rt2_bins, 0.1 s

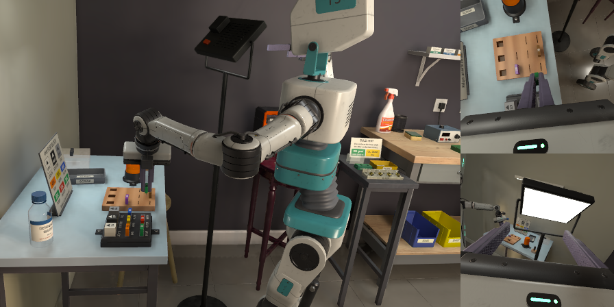R 293 -346 505, 58 81 -7, 81 -58 8, 128. L 454 382 95, 23 -35 -91, -84 -54 0, 8. Base. Camera -163 1311 597, 34 -89 -32, -92 -39 10

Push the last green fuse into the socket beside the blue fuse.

0 128 128 128 128 128 128 0 121 141 124 128 128 128 255 128 128 128
